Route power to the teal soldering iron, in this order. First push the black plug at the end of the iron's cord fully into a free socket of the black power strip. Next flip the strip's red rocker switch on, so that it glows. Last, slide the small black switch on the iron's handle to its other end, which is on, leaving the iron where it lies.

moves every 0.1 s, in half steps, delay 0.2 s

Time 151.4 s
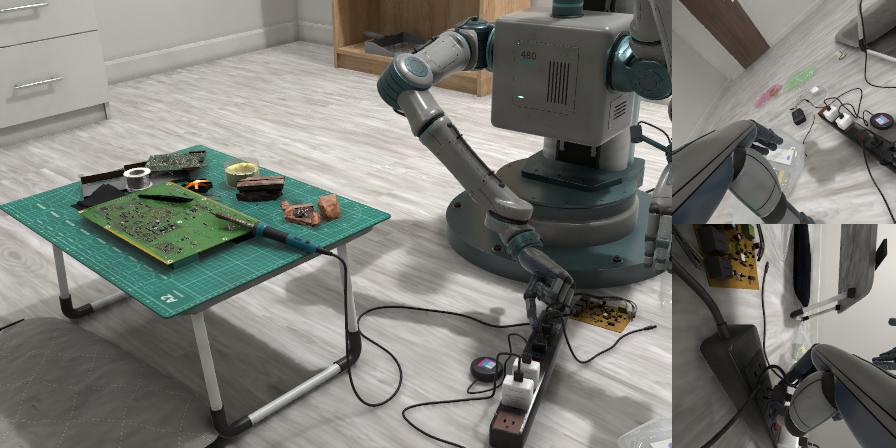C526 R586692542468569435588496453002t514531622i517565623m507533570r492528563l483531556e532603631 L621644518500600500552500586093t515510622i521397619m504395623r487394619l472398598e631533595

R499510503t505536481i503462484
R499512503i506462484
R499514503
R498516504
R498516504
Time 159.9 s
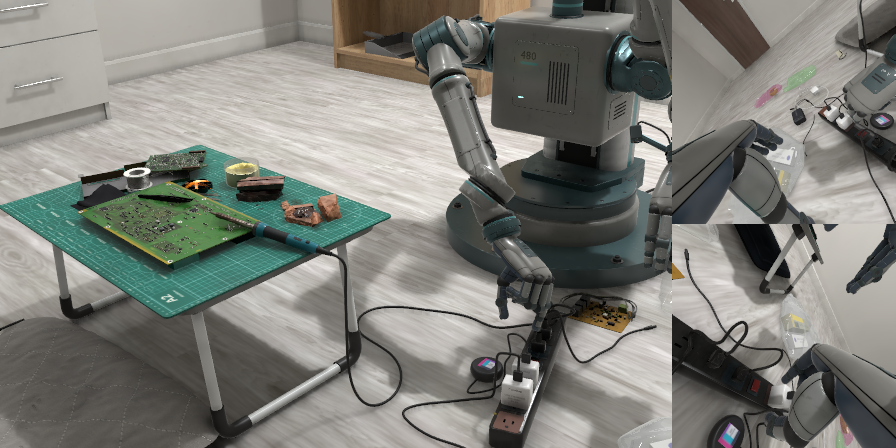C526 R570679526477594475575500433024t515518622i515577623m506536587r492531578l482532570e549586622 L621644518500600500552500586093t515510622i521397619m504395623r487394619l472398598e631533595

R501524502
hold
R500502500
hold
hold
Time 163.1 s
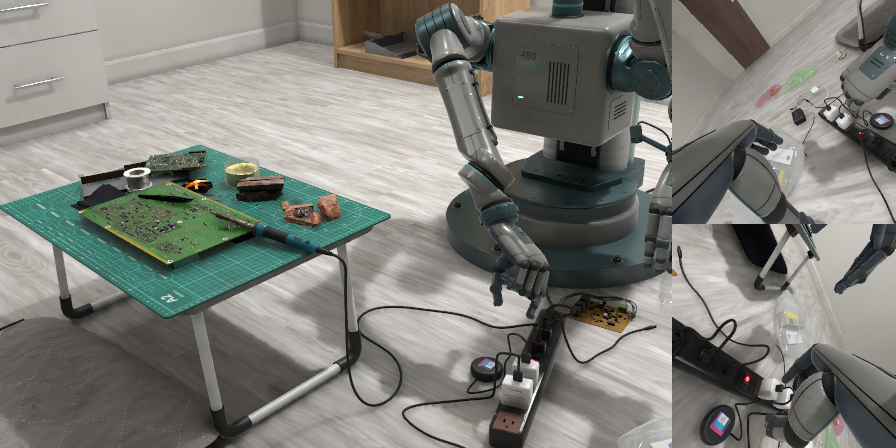C526 R568668526472592474573503432024t515518622i515578623m506536587r492531578l482533570e551576624 L621644518500600500552500586093t515510622i521397619m504395623r487394619l472398598e632533595

R486398499498506508500
R486398499498504508500e534442526
R487400501499504510500e525450527
R483400498499504510500
R474402499498506508500
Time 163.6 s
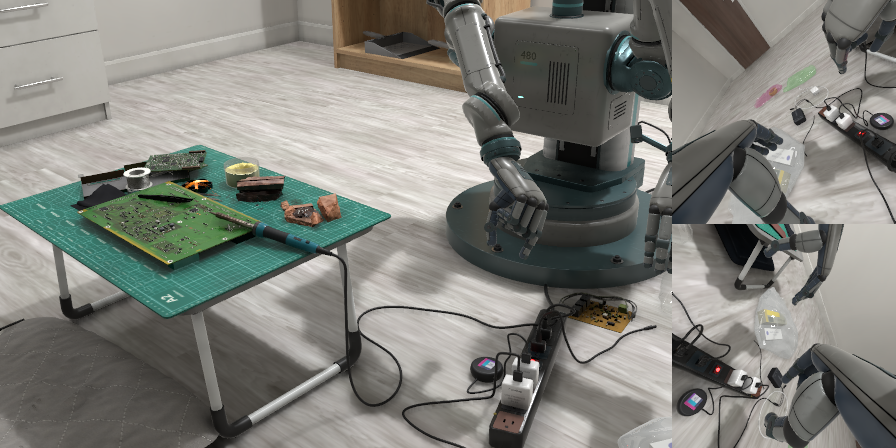C526 R564640526464589472569506428024t515518622i515578623m506536587r492531578l482533570e558557631 L621644518500600500552500586093t515510622i521397619m504395623r487394619l472398598e632533595

R458410499499506510500
R442424499498506513500
R423446499496506514500
R409466500496506514500
R400484499497506511500
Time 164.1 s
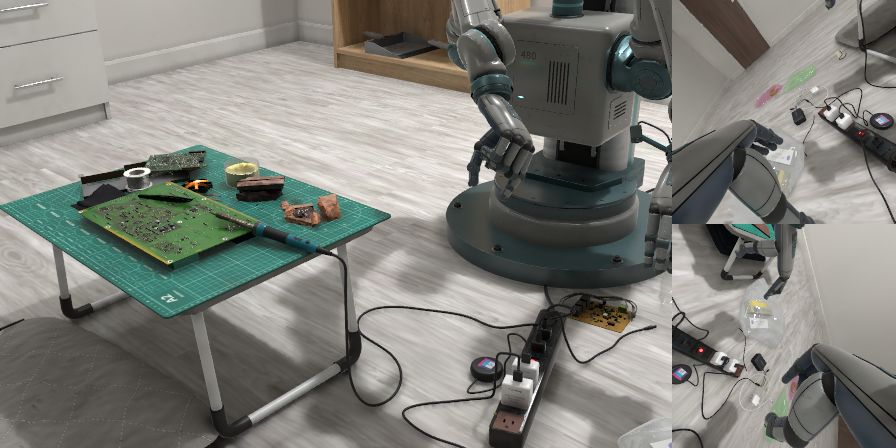C526 R554615526454584473565511425024t515518622i515578623m506536587r492531578l482533570e560549638 L621644518500600500552500586093t515510622i521397619m504395623r487394619l472398598e632533595

R398496500497506511500
R398502500496506514500
R398502500496506514500
R400502499497506511500
R398502500497506511500
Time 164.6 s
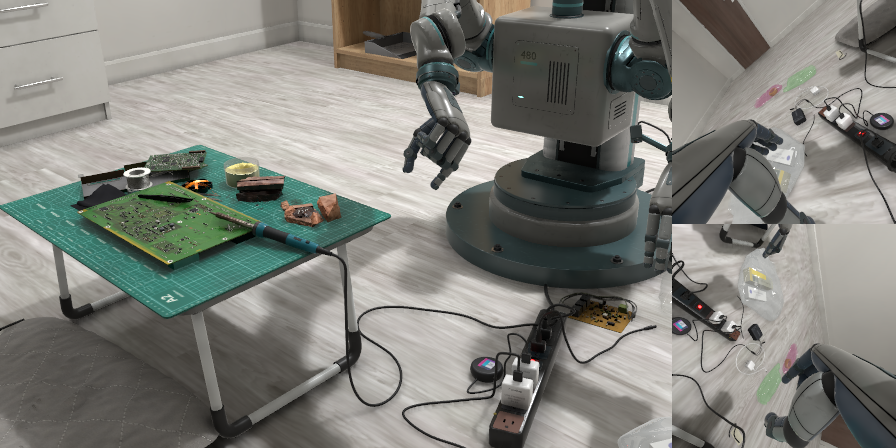C526 R527610525443578473559516421024t515518622i515578623m506536587r492531578l482533570e552551639 L621644518500600500552500586093t515510622i521397619m504395623r487394619l472398598e632533595

R399506501496508514500
R401512500495508515500
R404524498497504511500
R411538499499502505500
R434548499498502504500
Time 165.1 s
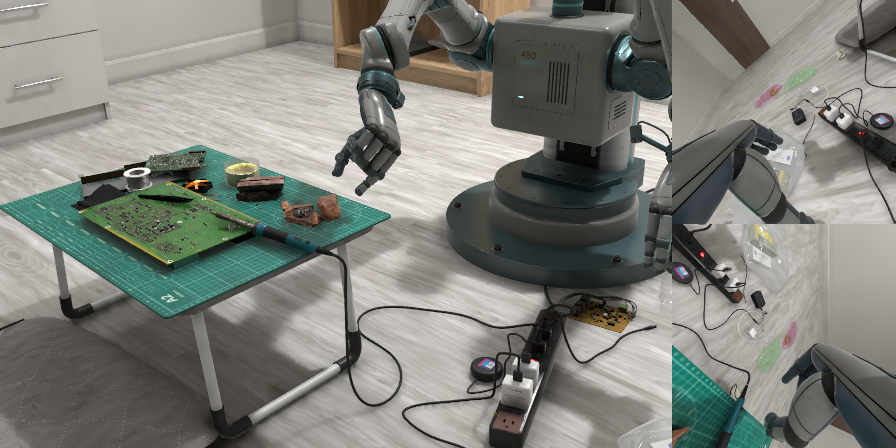C526 R499612525433570475552520417024t515518622i515578623m506536587r492531578l482533570e543560637 L621644518500600500552500586093t515510622i521397619m504395623r487394619l472398598e632533595

R456548500
R474538499
R481530499
R491516501
hold
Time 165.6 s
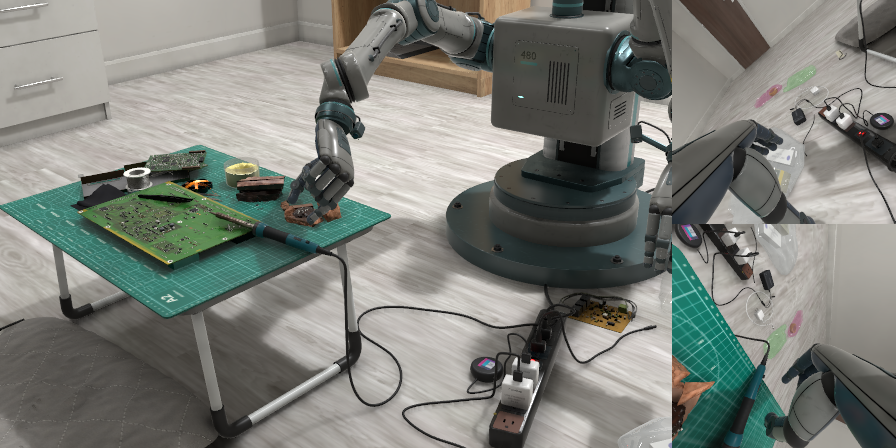C526 R483623525431568475550520416024t515518622i515578623m506536587r492531578l482533570e536572634 L621644518500600500552500586093t515510622i521397619m504395623r487394619l472398598e632533595

hold
hold
hold
R500504500
R499508498
R499510498
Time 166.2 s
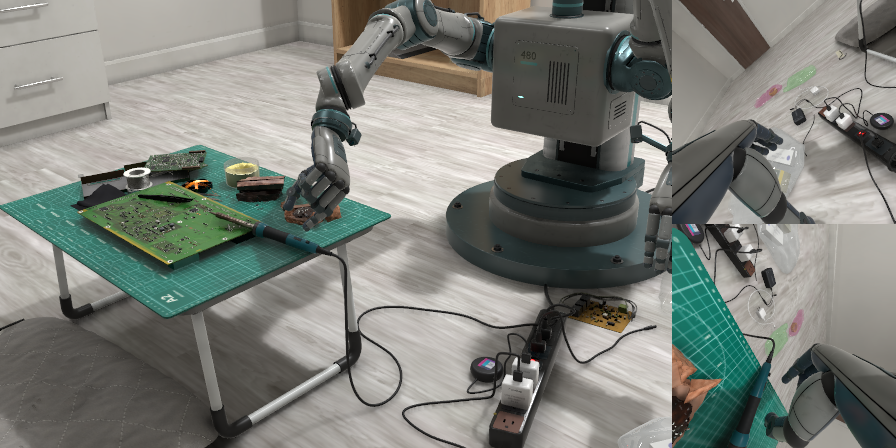C526 R482625525431568475550520416024t515518622i515578623m506536587r492531578l482533570e535574634 L621644518500600500552500586093t515510622i521397619m504395623r487394619l472398598e632533595

R500508500
R500508500503500501500
R498510501
R500510500500500500500
R500510500
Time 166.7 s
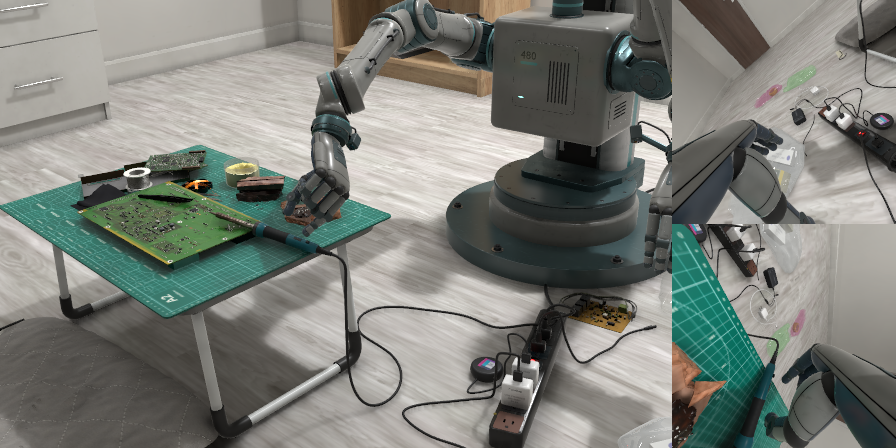C526 R482627525430568476550521416024t515518622i515578623m506536587r492531578l482533570e535575633 L621644518500600500552500586093t515510622i521397619m504395623r487394619l472398598e632533595

R500510500
R499510503
R499508503
R501506502
R502508503
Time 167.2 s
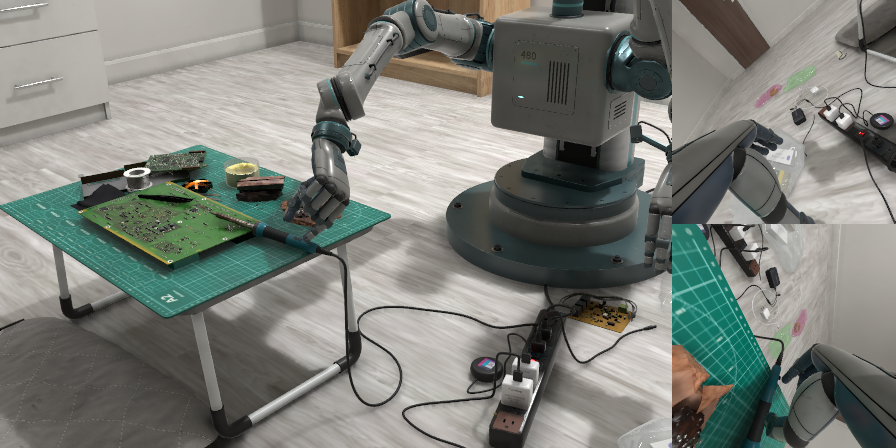C526 R482630525431568475550521416024t515518622i515578623m506536587r492531578l482533570e535576633 L621644518500600500552500586093t515510622i521397619m504395623r487394619l472398598e632533595

R502508503
R500500500
hold
hold
Ri501499500
